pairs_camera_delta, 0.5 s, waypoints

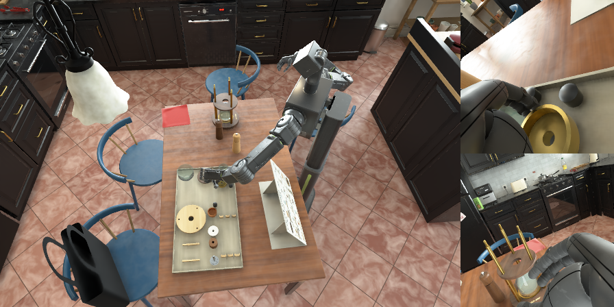R 332 -541 1765, -46 89 -1, -84 -43 31, 27, tips 13 20 105, 18 59 106, 3 59 106, -11 60 102, -23 61 92. L -53 173 1696, 1 58 81, -75 54 -38, 59, tips 13 -3 105, 20 -75 105, 6 -74 105, -8 -34 50, -18 -33 45. Base. Camera 1516, 0 -58 -81

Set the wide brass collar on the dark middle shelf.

R: position x=+0 y=+0 z=+0 thumb thumb_x=+0 thumb_y=+0 thumb_z=+0 ring ring_x=+0 ring_y=-1 ring_z=+0 little little_x=+0 little_y=+0 little_z=+0 | L: position x=+0 y=-73 z=-73 rotation rx=+0.3 ry=-3.2 rz=-4.6 grip=-15 thumb thumb_x=+2 thumb_y=-28 thumb_z=-3 index index_x=-1 index_y=+15 index_z=-1 middle middle_x=+0 middle_y=+14 middle_z=-2 ring ring_x=+0 ring_y=-1 ring_z=-2 little little_x=+0 little_y=-1 little_z=-1 | base forward=+0 left=+0 turn_left=+0.0
